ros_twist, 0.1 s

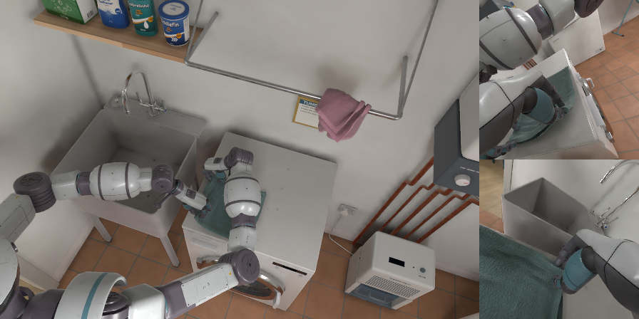R 732 -413 880, 0 1 -100, 44 90 0, 26, tips 21 33 153, 30 79 154, 6 79 154. L 532 -360 917, -1 -7 -100, 13 99 -7, 0, tips 22 -50 154, 31 -71 155, 6 -70 154. Camera -98 -508 2265, 56 -1 -83, 3 -100 4

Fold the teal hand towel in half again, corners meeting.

right_twist: {linear: {x: 0.000, y: 0.000, z: 0.000}, angular: {x: 0.00, y: 0.00, z: 0.00}}
right_gripper: {position: 0.035}
right_thumb: {thumb_x: 0.000, thumb_y: 0.000, thumb_z: 0.000}
right_index: {index_x: 0.001, index_y: -0.009, index_z: -0.001}
right_middle: {middle_x: 0.000, middle_y: 0.000, middle_z: 0.000}
left_twist: {linear: {x: 0.000, y: 0.000, z: 0.000}, angular: {x: 0.00, y: 0.00, z: 0.00}}
left_gripper: {position: 0.000}
left_thumb: {thumb_x: 0.000, thumb_y: 0.000, thumb_z: 0.000}
left_index: {index_x: 0.000, index_y: 0.000, index_z: 0.000}
left_middle: {middle_x: 0.000, middle_y: 0.000, middle_z: 0.000}
